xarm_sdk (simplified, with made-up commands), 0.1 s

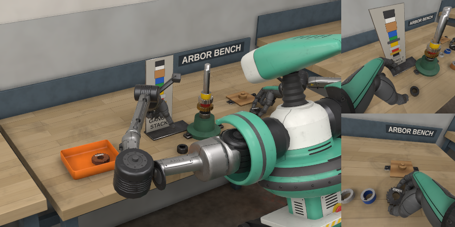R 567 -277 14, 17 47 -87, 94 -34 0, 37, tips 16 10 124, 15 80 126, 7 44 74, -10 40 66, -21 39 60. L 498 192 134, -8 -49 -87, -98 19 -1, 68, tips 15 -5 124, 24 -88 125, 6 -89 125, -10 -40 66, -22 -39 60. Base. Camera -769 1017 957, 74 -49 -47, -54 -84 2
right.set_servo_cartesian([566.8, -276.7, 14.4, 179.7, -29.9, 70.5])
right.set_gripper_position(328)
right.move_thumb(16.2, 10.1, 124.4)
right.move_index(15.2, 80.2, 125.7)
right.move_middle(6.6, 44.0, 74.3)
right.move_ring(-10.0, 40.2, 65.7)
right.move_little(-21.2, 38.9, 59.6)
left.set_servo_cartesian([497.9, 192.1, 134.0, -179.2, -29.7, -101.3])
left.set_gripper_position(606)
left.move_thumb(14.6, -5.1, 124.3)
left.move_index(23.7, -88.3, 125.3)
left.move_middle(6.0, -88.8, 125.0)
left.move_ring(-9.7, -40.2, 65.8)
left.move_little(-21.5, -39.0, 59.6)
base.move(0.0, 0.0, 0.0)

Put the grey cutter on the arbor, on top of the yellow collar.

right.set_servo_cartesian([566.2, -275.9, 13.9, 179.8, -29.9, 70.5])
right.set_gripper_position(188)
right.move_thumb(15.7, 18.6, 123.9)
right.move_index(15.7, 72.2, 124.7)
right.move_middle(6.6, 44.0, 73.3)
right.move_ring(-10.0, 40.2, 64.7)
right.move_little(-21.1, 38.8, 58.6)
left.set_servo_cartesian([498.2, 192.1, 134.2, -179.2, -29.7, -101.3])
left.set_gripper_position(605)
left.move_thumb(14.7, -5.2, 124.3)
left.move_index(23.7, -88.7, 125.3)
left.move_middle(6.0, -89.2, 125.1)
left.move_little(-21.4, -39.1, 59.7)
base.move(0.1, -0.1, 0.0)
